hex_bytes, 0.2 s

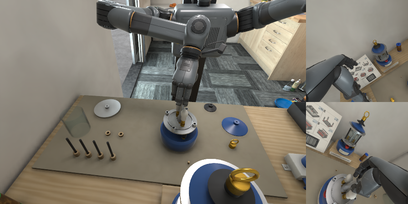R 105 338 396, 0 100 0, -42 0 -91, 20, tips 16 29 124, 25 65 124, 6 65 125, -13 40 67. L 323 62 315, 0 100 1, 8 -1 100, 96, tips 17 13 122, 29 -106 123, 6 -107 125, -18 -107 121. Base. Camera 562, -1 66 75, 100 2 0

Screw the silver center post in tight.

7F27FE80780C7F733FCAF8008008008008008008008008008008008008008008008008008000008008008008008008008008008008008008008008007FD
